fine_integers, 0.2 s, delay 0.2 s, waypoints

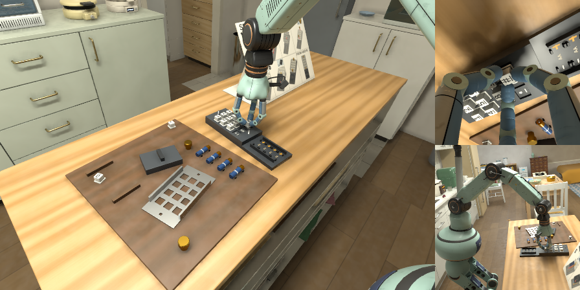R 511 -238 52, 0 0 -100, -42 91 0, 14, tips 0 -16 147, 12 7 146, -13 8 147. Base. Camera 148 299 467, 52 -57 -63, -72 -70 4
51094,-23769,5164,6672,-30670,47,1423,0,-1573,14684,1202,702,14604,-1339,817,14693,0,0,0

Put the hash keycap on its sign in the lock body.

51089,-23763,4362,6636,-30773,138,0,0,-896,14404,801,527,14404,-639,18,14293,-31,-41,3
